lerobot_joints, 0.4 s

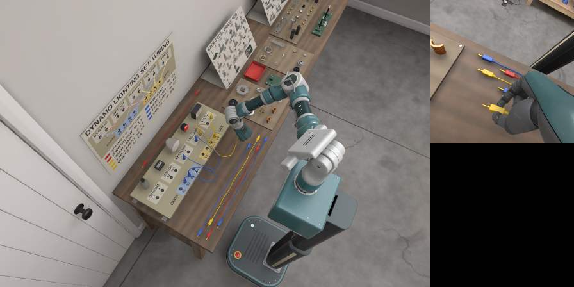R joints 78 60 -116 95 -94 77 48, 402 -354 42, 26 -25 -93, -96 9 -28, 0, tips 16 36 124, 16 59 125, 7 45 66, -10 42 58, -22 41 53. Torso joints 877. Base. Camera 161 444 1482, 21 -41 -89, -87 -49 2
{"j1.pos": 77.9, "j2.pos": 59.6, "j3.pos": -115.6, "j4.pos": 95.0, "j5.pos": -93.8, "j6.pos": 77.5, "j7.pos": 48.5, "grip.pos": 1, "thumb_x.pos": 15.7, "thumb_y.pos": 36.5, "thumb_z.pos": 124.3, "index_x.pos": 15.9, "index_y.pos": 59.4, "index_z.pos": 125.1, "middle_x.pos": 6.7, "middle_y.pos": 44.6, "middle_z.pos": 65.6, "ring_x.pos": -10.4, "ring_y.pos": 42.0, "ring_z.pos": 58.1, "little_x.pos": -21.8, "little_y.pos": 41.1, "little_z.pos": 53.0, "t1.pos": 876.8, "forward.pos": 0.0, "left.pos": 0.0, "turn_left.pos": 0.0}

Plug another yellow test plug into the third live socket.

{"j1.pos": 76.4, "j2.pos": 68.7, "j3.pos": -107.4, "j4.pos": 98.6, "j5.pos": -83.7, "j6.pos": 61.2, "j7.pos": 51.8, "grip.pos": 0, "thumb_x.pos": 16.8, "thumb_y.pos": 47.1, "thumb_z.pos": 120.8, "index_x.pos": 17.4, "index_y.pos": 48.3, "index_z.pos": 121.6, "middle_x.pos": 6.8, "middle_y.pos": 44.6, "middle_z.pos": 63.0, "ring_x.pos": -10.4, "ring_y.pos": 43.0, "ring_z.pos": 57.0, "little_x.pos": -22.0, "little_y.pos": 42.1, "little_z.pos": 51.4, "t1.pos": 876.8, "forward.pos": 0.0, "left.pos": 0.0, "turn_left.pos": 0.0}
